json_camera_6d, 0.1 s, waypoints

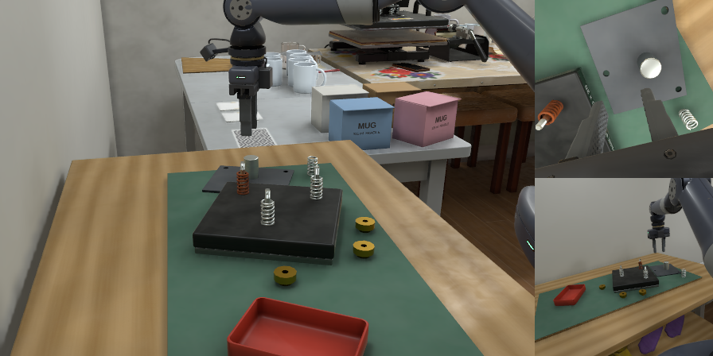R -36 -101 1080, 1 93 38, 18 -37 91, 38. Base. Camera 444, 0 -93 -37
{"arm": {"position": [-0.036, -0.101, 1.080], "rotation": [-0.984, -0.058, 0.169, 0.178, -0.374, 0.910], "gripper": 0.038}, "base": [0.000, 0.000, 0.000]}

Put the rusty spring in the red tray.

{"arm": {"position": [-0.044, -0.080, 1.019], "rotation": [-0.985, -0.056, 0.164, 0.173, -0.371, 0.912], "gripper": 0.038}, "base": [0.000, 0.000, 0.000]}
